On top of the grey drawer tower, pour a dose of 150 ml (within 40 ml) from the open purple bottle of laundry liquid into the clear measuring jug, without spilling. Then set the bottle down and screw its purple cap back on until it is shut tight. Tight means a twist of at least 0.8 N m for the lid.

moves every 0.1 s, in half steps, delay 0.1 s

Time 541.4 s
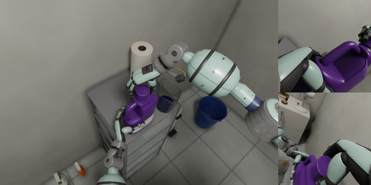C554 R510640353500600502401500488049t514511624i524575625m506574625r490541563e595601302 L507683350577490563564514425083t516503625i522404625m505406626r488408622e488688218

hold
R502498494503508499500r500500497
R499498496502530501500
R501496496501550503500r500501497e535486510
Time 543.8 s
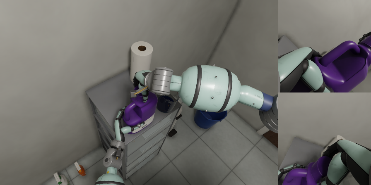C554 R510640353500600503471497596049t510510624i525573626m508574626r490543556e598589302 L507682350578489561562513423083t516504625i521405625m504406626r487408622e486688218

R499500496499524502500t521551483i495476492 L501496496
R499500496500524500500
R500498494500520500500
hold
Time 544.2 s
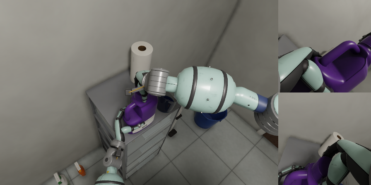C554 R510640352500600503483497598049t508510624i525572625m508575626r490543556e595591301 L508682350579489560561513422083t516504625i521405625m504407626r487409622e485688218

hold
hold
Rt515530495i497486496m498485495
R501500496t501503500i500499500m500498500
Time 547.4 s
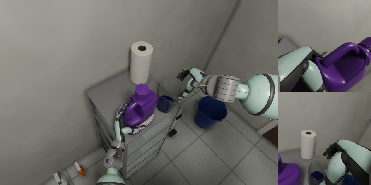C554 R552639359459590515516490598073t515504624i524592626m506591625r490540566e648601302 L508683350577490563563514424096t515521618i521387621m504386622r488387618e487688218

R554590510505518529500t500499500i500500499m500497500 Lt497511493i500484487m500491492r500489492
R550592509504518531500t499499499i500497499r500500501e550594471 Lt500511492i500490490m500489491r500489492
R550592509504518531500t500503500i500496500m500496500e546590465 Lt501510490i500496495m500491493r500491493
R552590509505518529500t500504500i500495500e539590460 Lt502507491i500500499r500494495
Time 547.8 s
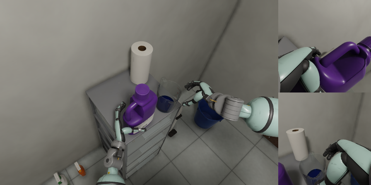C554 R563658362442578525531493595069t515505624i524589625m506588625r490540566e661621295 L508683350577490563563514424096t514534609i521371608m504374612r488375609e487688218

R552590509505518529500t501511500i500493500m500494499r500500499e530594455
R547592510507518530500t500501500i500499500m500499500r500500499e521594452 Lt502502497
R530592512506516525500t500502500i500498500m500498500r500500499e498586461
R501592515504510518500i500499500r500500501e469576481
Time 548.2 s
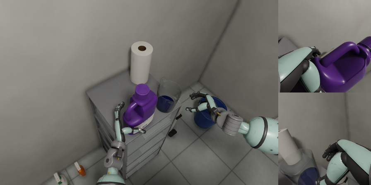C554 R572678366431563535544498590060t515510625i524586625m506584625r490540565e667640285 L508683350577491563563514424096t515537605i521373609m504372610r488371606e487688218

R476586519502506511500t500501500i500499500r500500501e449566495 Lt502501498
R466572518502504507500t500507499i500497500m500497499r500500499e440554503 Lt502501499
R470558513501504504500t500501500i500499500m500499500r501500500e443540506
R478540509501504503500t500499500r501500500e454526505
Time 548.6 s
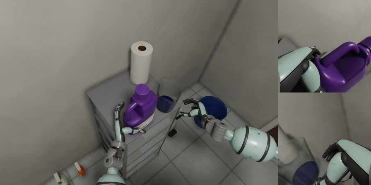C554 R567694370428558538547500588054t515514624i524583625m506582625r490540565e658652283 L507683350577490563563514424096t516537605i521373609m504372610r488371606e487688218

R486526504501502503500r500500501e466516507
R494510500m500501500e478508507
Lt500500501
hold
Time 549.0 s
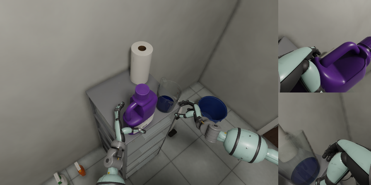C554 R565698371428557539548500588058t515511624i524583625m506583625r490540566e655655283 L508683350577490563563514424096t516537605i521373609m504372610r488371606e487688218

hold
Lt499499500
Lt499499500
L500500500
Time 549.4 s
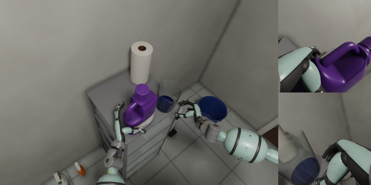C554 R565697371428557539548500588058t515511624i524583625m506583625r490540566e655655283 L508683350577490563563514424096t516537605i521373609m504372610r488371606e487688218

Lt499499501
hold
hold
R492500504 L492500491
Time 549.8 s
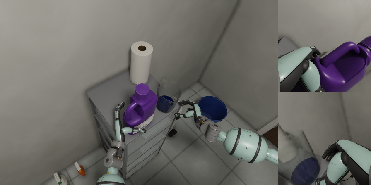C554 R565697371428557539548500588058t515511624i524583625m506583625r490540566e655654283 L508683350577491563563514424096t515536606i521373609m504372610r488371606e487688218

R484498509 L484498484
R478498514 L476498479
R476498513 L469498473t500499501
R480498510 L461496466t500498502
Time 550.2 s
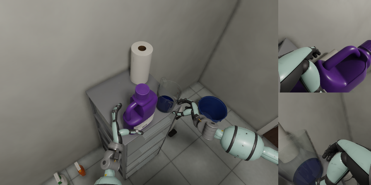C554 R561698375428557539548500588058t515511624i524583625m506583625r490540566e650655285 L503683346577491563563514424096t515536607i521373609m504372610r488371606e484687214

R481498506 L456496462
R484498505 L453496458
R484498505 L451496458
R484498505 L451496458
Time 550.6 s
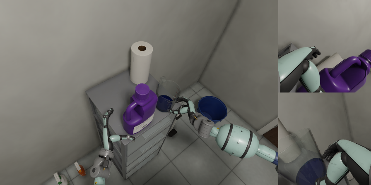C554 R558697377428557539548500588058t515510624i524583625m506583625r490540566e646655287 L493682338577491563563514424096t515534608i521373609m504372610r488371606e480683207

R481498506e469492517 L454496461
R481498506i500499500e466490518 L457496464e487492494
R481498506 L466496469
R481498506t500501500 L474498476
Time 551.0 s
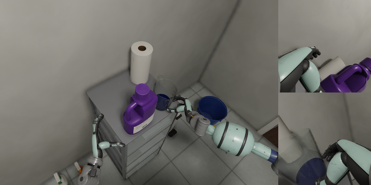C554 R554697379428557539548500588058t515510624i523583625m506583625r490540566e642654289 L484681331577490563563514424096t515534608i521373609m504372610r488371606e478680201

R481498506 L481500483
R483498507 L489498490
R483498507
R486498504i501499501
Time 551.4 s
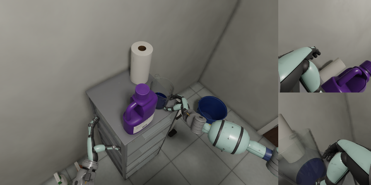C554 R550697381428557539548500588058t515510624i523583625m506583625r490540566e638654290 L481681329577490563563514424096t515534608i521373609m504372610r488371606e477679199

R489498502t501501500
R491500501
R496498499
R507498492
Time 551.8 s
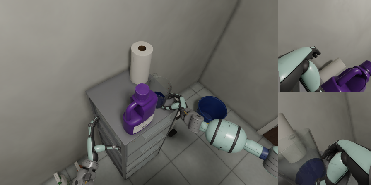C554 R548697382428557539548500588058t515511624i524583626m506583625r490540566e636654290 L481681329577490563563514424096t515534608i521373609m504372610r488371606e477679199

R520496486i500499499
R533496478i499500499e527494496
R545494473e538492494
R558488471e550492490
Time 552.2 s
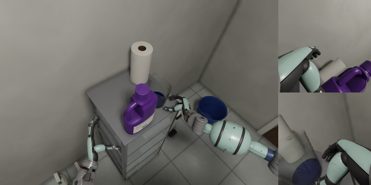C554 R553697379428557539548500588057t515511624i524582625m506583625r490540566e641654289 L481681329577490563563514424096t515534608i521373609m504372610r488371606e477679200

R565480470e558490486
R566470474e559480488
R564466480e554474491
R556466485e545474492
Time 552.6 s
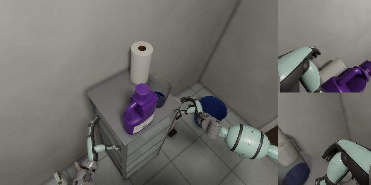C554 R569691373428557539548500588057t515511624i523582625m506583625r490540566e659650284 L481681329577490563563514424096t515534608i521373609m504372610r488371606e477679200

R547470486e536476493
R535476491e524480498
R524484491
R513492494
